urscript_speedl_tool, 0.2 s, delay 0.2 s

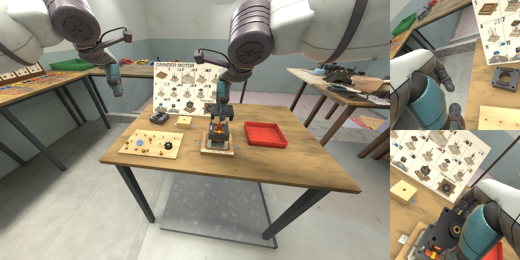R 100 231 429, 0 100 1, 13 -1 99, 78, tips 21 9 153, 34 107 155, 9 107 154. L -289 198 482, 0 100 0, 42 0 -91, 13, tips 24 -34 133, 26 -82 136, 9 -54 92. Base. Head 4 38. Camera 419, 0 61 79, 100 0 0

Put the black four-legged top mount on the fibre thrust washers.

speedl(in_tool([-0.004, -0.004, 0.012, 0.02, -0.01, 0.01]), a=5) # right
rq_move(120) # right
set_thumb([0.000, 0.000, 0.000]) # right
set_index([0.000, 0.000, 0.000]) # right
set_middle([0.000, 0.000, 0.000]) # right
speedl(in_tool([0.000, 0.000, 0.000, 0.00, 0.00, 0.00]), a=5) # left
rq_move(226) # left
set_thumb([0.000, 0.000, 0.000]) # left
set_index([0.000, 0.000, 0.000]) # left
set_middle([0.000, 0.000, 0.000]) # left
set_base([0.000, 0.000, 0.00])
set_head([0.00, 0.00])
